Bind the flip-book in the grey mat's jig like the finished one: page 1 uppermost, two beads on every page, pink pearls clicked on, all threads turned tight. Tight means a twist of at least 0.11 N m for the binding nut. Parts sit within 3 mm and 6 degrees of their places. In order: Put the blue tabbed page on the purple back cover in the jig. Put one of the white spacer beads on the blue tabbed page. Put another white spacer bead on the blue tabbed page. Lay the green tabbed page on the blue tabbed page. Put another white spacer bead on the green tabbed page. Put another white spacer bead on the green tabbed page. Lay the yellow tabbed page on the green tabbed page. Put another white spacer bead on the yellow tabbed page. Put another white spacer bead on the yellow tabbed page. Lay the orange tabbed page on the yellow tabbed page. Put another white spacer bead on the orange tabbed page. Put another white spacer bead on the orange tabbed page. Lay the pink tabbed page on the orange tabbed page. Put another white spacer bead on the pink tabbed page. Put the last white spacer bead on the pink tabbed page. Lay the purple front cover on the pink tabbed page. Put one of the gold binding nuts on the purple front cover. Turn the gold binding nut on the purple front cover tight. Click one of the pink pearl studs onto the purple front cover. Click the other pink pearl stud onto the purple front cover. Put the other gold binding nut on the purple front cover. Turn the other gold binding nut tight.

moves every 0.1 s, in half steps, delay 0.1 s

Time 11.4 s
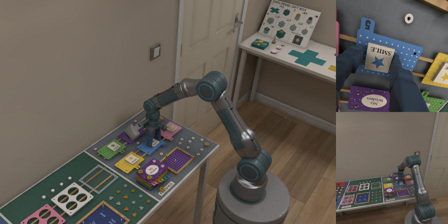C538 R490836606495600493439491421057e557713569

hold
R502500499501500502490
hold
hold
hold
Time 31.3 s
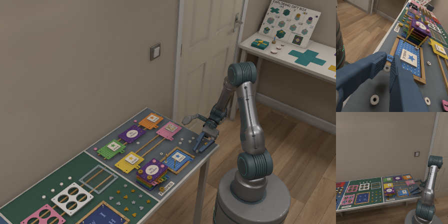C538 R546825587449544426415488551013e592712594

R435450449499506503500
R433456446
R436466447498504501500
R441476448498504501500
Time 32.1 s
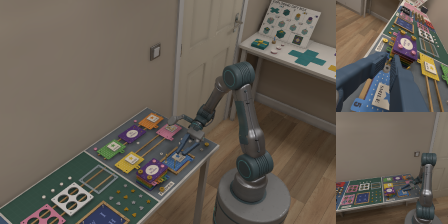C538 R525815570445544429418487556013e585703577

R501498497
hold
R498498497
R490498487
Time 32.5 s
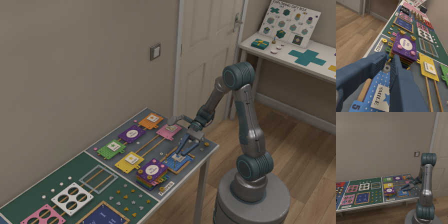C538 R525815570445544429418487556013e585703577

R480498477501500502500
R474500471
R477500471500500504500
R484498479
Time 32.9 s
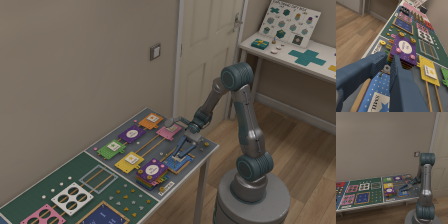C538 R520815565445543429418486555013e582703575

R490498487
R496500493
R501504497
R502504499
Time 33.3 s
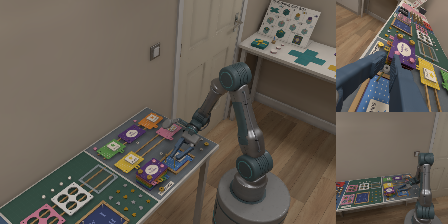C538 R519816564444543429418485556013e581704575

R502504499
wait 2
R501498497
hold
R501500497
R501516497
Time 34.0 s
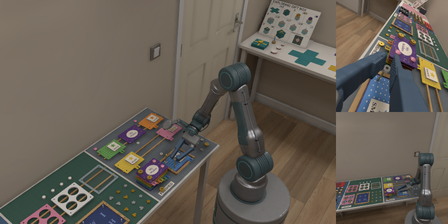C538 R519817564444542429418485556013e580704575

R501532497
R502546499
R502550499
R502548499
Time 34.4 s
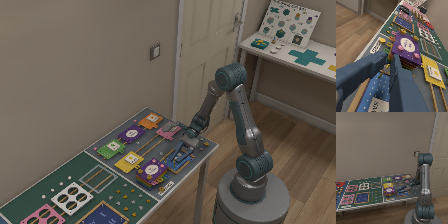C538 R519824564444542429418485556013e576709582

R501540497
R501526497
R501512497502500499510
R500502500502500499507
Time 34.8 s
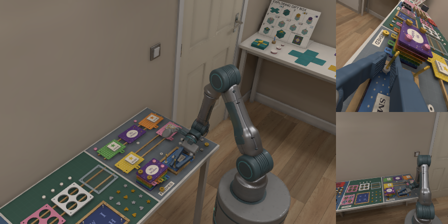C538 R519831564444542429418486556013e572714586

hold
hold
R499496498
hold
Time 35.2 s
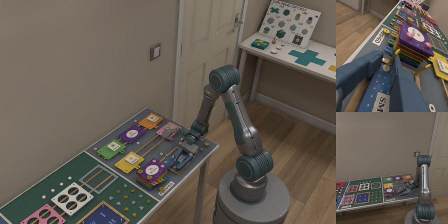C538 R519832564444543429418486556020e572713586

R501498497
hold
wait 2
R508480510
R513460520
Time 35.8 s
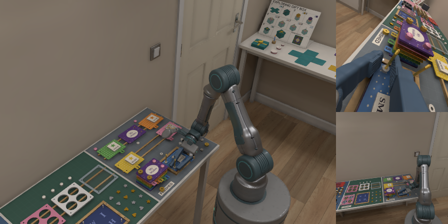C538 R519832564444543429418486556020e573713586

R509442525
R497432523
R482418526503496501500
R472410532508490502506
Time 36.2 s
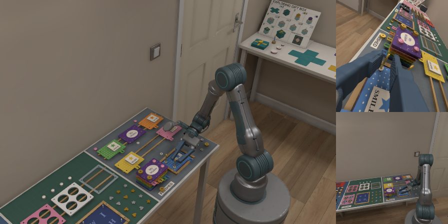C538 R519820569444543429418486556020e580706579

R455416534518482504500
R437430535527474503511
R421450535534466504500
R411468534537462505506
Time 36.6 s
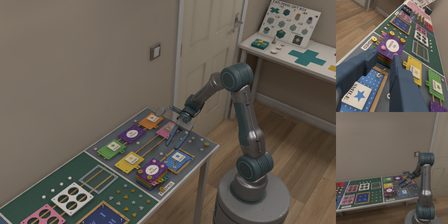C538 R507803578457555429410476536031e579702571

R406488532540460505500
R402502530542458506506
R402514525545458507500
R401522523548456508507
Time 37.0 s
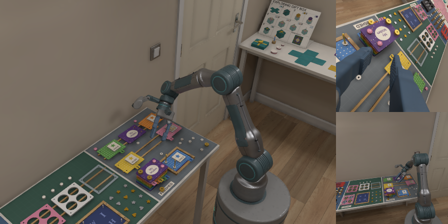C538 R489803584474572435405468503043e566708571

R403530522548456508500
R403536522547456506506
R404542521547456506500
R405546519545458507505
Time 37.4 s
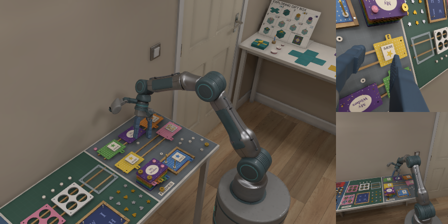C538 R466810589490591460414472458056e550718570

R409550517542460506500
R410552516540462505503
R415554516535466506500
R423556513529472507500
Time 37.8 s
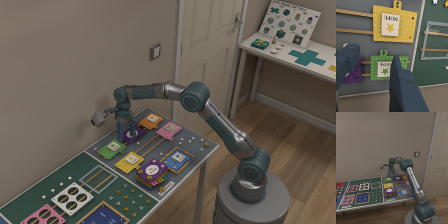C538 R450819592495598481428483432064e535732567

R443550509519482505500
R464542506511490503500
R484524504
hold
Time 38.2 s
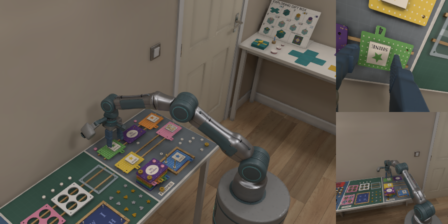C538 R438829594494600493437491423064e528741566

hold
R503498498
hold
hold
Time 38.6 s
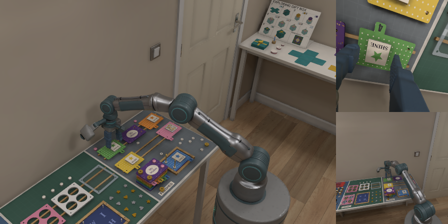C538 R438830594494600493437491423064e528741566

R506512503500502500495
R508526507500502500493
R506530506
R503522501500500500494
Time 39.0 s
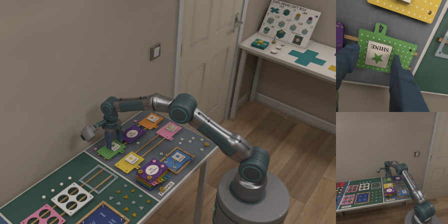C538 R439834595494600493437491423057e528742567

R503514501
R503508501
R503502501
hold
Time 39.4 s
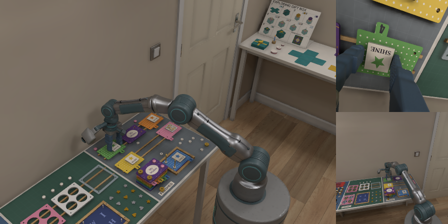C538 R439836596494600493437491423056e528743567

hold
R502500499500500500490
hold
hold
hold
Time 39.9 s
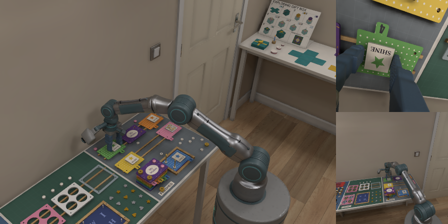C538 R439836596495600493436492423049e527743567

hold
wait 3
R503488498
R506472499
R529458498
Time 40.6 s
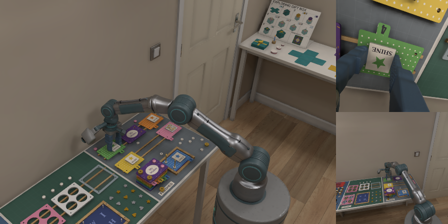C538 R439835596495600493437491423049e528742567

R554454495
R582452491
R600456490
R611462490
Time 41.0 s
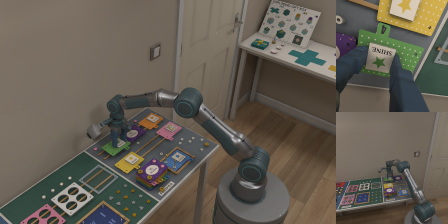C538 R451827595494600493437491423049e540725564

R611466490
R613468489
R613470489
R613474489
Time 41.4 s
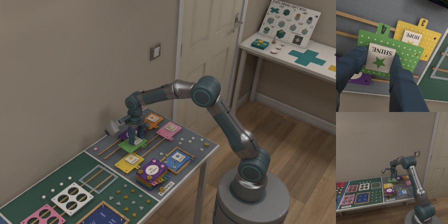C538 R474820593493600493437490423049e557710560

R613476489
R615478488
R615480488
R615484488501498497500
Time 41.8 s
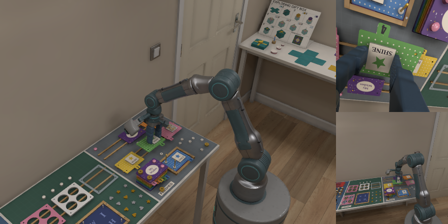C538 R497816591493600493437490423049e574699555

R614488487
R611496486
R604504485
R579516486
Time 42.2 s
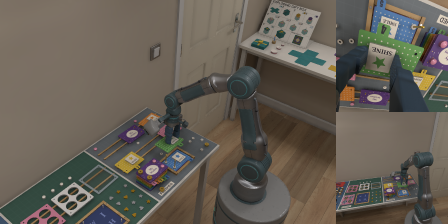C538 R520814588494600493437491423049e590694548

R550524488
R524518494
hold
hold
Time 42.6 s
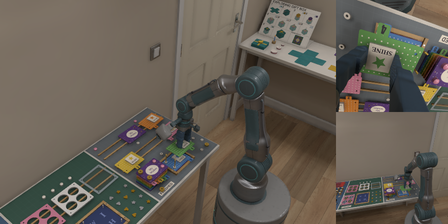C538 R529818586494600493437491423049e592693547

hold
R492498486
R484500475
R480500468500498500500
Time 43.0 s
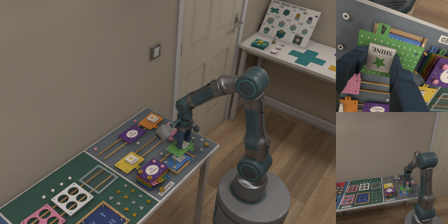C538 R528818584495600493437492423049e592693547

R481500470
R487498477
R494498485
R499500494
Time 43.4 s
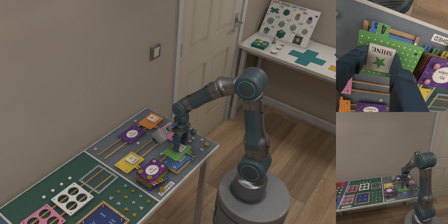C538 R525819579495600493438491422049e591693546

R501502497
R502504499
R502504499
hold
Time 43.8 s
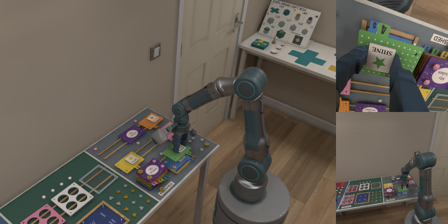C538 R525819579495600493438491422049e590693546

hold
R502494499
R503486501
R507484508
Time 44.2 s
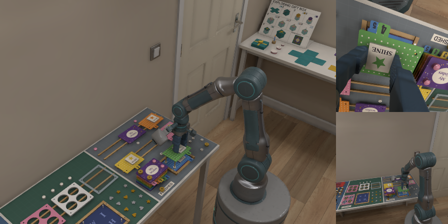C538 R525819579495600493438491422049e591693546

R513490516
R524494530
R528496537502500499500
R522498527
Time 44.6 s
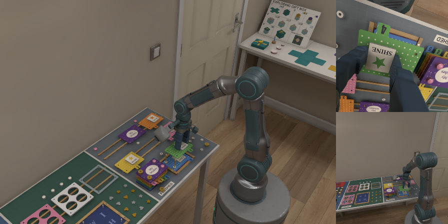C538 R528817585494600493438491422049e592693547

hold
R503498501
hold
R500498496
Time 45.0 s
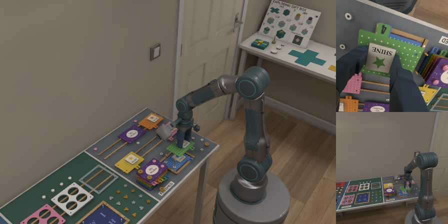C538 R529818586495600494438492422049e593693547

R492498486
R484500475
R481500470
R482502469
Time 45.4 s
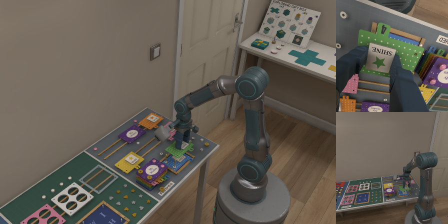C538 R527818582495600494438492422049e592693546

R487500477
R493500488
R497502495
R501504497
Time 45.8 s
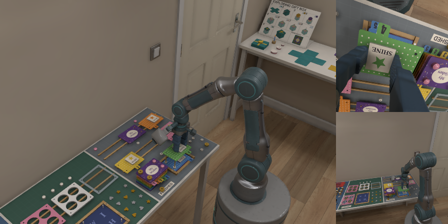C538 R525819579495600494438492422049e591693546

R502504499
R502504499
hold
hold
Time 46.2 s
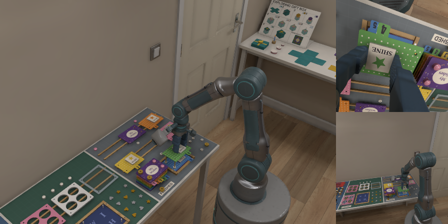C538 R525820579495600494438492422049e590693546

hold
R502502499
R502508499
R502508499
R502506499
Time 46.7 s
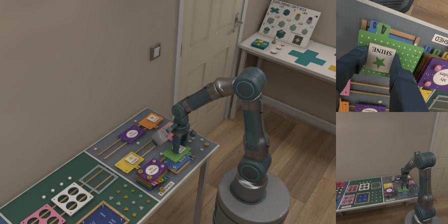C538 R525821579495600494438492422049e589694547

R502504499
R502504499
hold
hold
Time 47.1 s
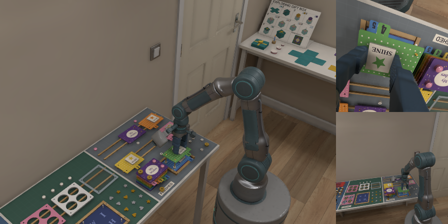C538 R525822579495600493438491422049e589694547

R502498499
R502496499
hold
R502500499
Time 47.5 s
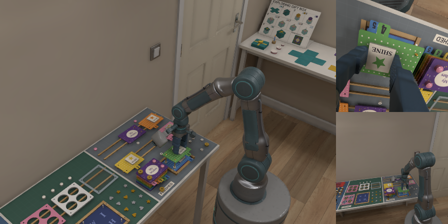C538 R525822579495600494438492422049e589694547

R502502499
R503504501
hold
hold
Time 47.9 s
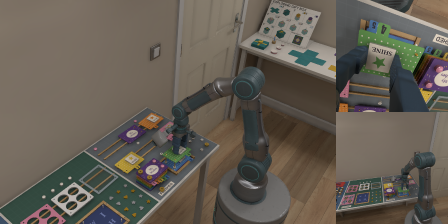C538 R525822579495600493438491422049e588694547

hold
R503498501
R504496500
hold
R502500499
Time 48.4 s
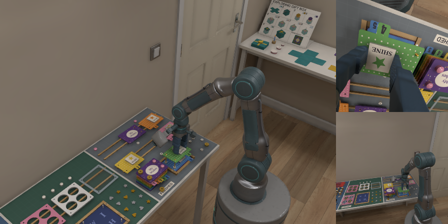C538 R525822579495600494438492422049e589694547

R500502500
R500504500
hold
hold
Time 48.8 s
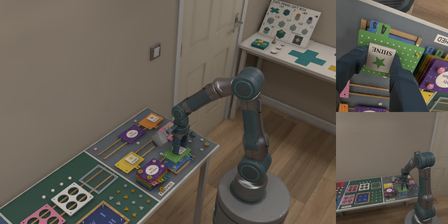C538 R525823579495600494438492422049e588694548

hold
R501518497
R501538497
R502550499
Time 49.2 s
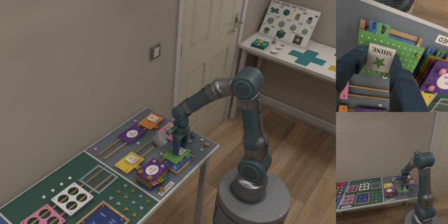C538 R525827579495600494438492422049e585695549

R502544499
R502528499
R502512499501500502510
R501502497
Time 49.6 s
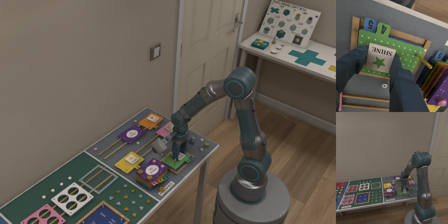C538 R525833579495600494438492422049e581696552

hold
hold
R501500497
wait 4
R500484496
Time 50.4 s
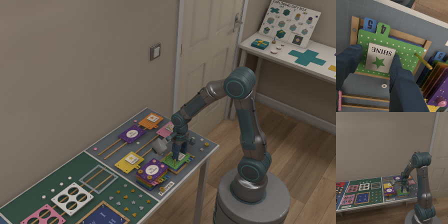C538 R525833579495600494438492422059e581696552

R499466494499500498497
R498448497495500496500
R496440500488502491492
R487442505477504479500
